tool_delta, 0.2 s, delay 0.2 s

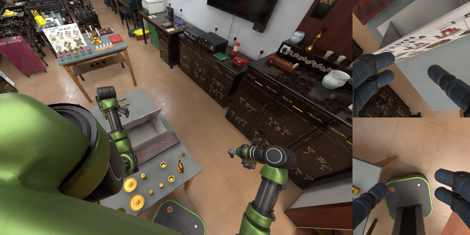R 315 674 244, 10 99 14, 84 -1 -55, 53, tips 0 -36 145, 12 35 146, -12 34 146. L -341 690 545, 29 94 19, -96 27 13, 38, tips 0 28 146, 12 -27 147, -12 -27 147. Base. Head 28 53. Camera 1820, 0 80 60, 100 0 0

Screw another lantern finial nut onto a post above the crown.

R500500500500500500501i500500500m500500500 L542394552515460419500t500499500i500501500m500500500 B500500500
